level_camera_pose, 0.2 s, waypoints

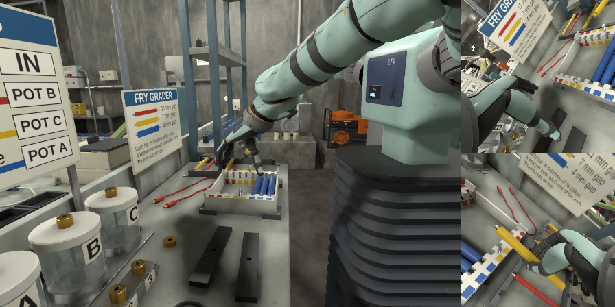R 64 228 917, 12 97 -20, -97 16 20, 12, tips 13 26 104, 18 51 106, 3 51 105. L 15 184 547, 0 100 0, 85 0 -53, 81, tips 13 10 103, 18 -89 104, 3 -90 105. Base. Camera 1229, -1 26 97, 100 4 0
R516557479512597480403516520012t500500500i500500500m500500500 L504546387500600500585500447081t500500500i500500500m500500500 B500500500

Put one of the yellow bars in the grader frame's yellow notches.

R514557466526595482406530519000t501506498i500496498m500499500
